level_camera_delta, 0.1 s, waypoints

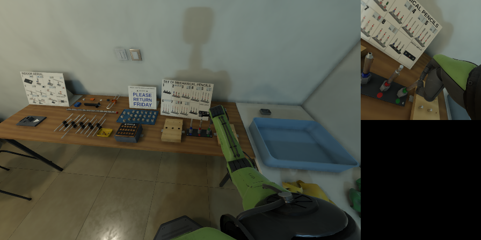R 216 597 579, 10 99 7, 24 -9 97, 0, tips 18 36 107, 19 54 108, 7 44 66, -10 42 58. Base. Head -17 45. Camera 737, 0 71 70, 100 0 0

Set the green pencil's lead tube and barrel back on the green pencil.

R501500500t500498500i500502500m500500500r500500501 B500500500 E502501
